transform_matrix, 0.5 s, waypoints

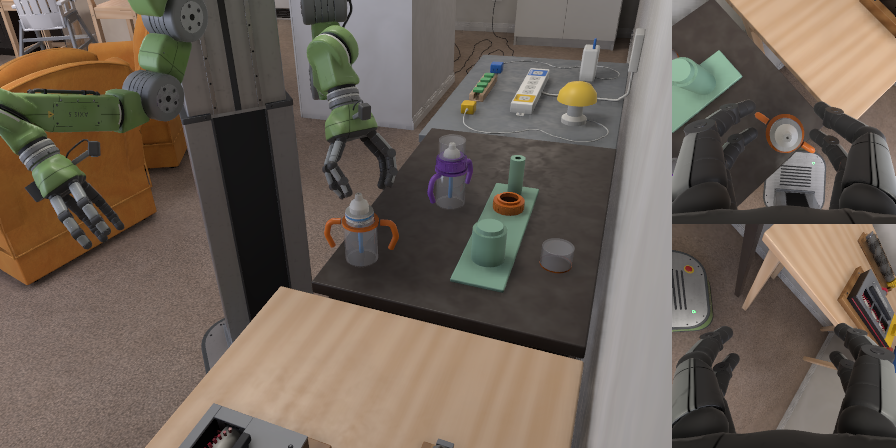R 366 -322 987, 45 41 -80, 88 -7 46, 114, tips 18 -65 147, 18 65 147, -18 65 147, -18 -65 147. L 419 148 996, 52 1 -85, 6 -100 2, 64, tips 18 41 147, 18 -40 147, -18 -40 147, -18 40 147. Base. Camera 1322 -171 1516, -81 23 -53, 31 95 -7
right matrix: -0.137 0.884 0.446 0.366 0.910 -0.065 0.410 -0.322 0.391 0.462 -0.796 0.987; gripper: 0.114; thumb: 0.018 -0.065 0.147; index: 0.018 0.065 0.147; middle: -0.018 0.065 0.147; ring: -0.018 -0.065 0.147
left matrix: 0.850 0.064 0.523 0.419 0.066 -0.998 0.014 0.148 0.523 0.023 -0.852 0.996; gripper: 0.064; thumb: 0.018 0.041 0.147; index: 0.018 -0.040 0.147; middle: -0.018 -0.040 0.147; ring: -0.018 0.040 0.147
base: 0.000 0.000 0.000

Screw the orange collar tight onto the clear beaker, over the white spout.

right matrix: -0.797 0.413 0.440 0.446 0.603 0.569 0.559 -0.280 -0.019 0.711 -0.703 0.967; gripper: 0.092; thumb: 0.018 -0.056 0.148; index: 0.018 0.046 0.148; middle: -0.018 0.046 0.148; ring: -0.018 -0.047 0.148
left matrix: 0.741 0.531 0.412 0.430 0.577 -0.817 0.016 0.252 0.345 0.225 -0.911 1.032; gripper: 0.068; thumb: 0.018 0.042 0.147; index: 0.018 -0.042 0.147; middle: -0.018 -0.042 0.147; ring: -0.018 0.042 0.147
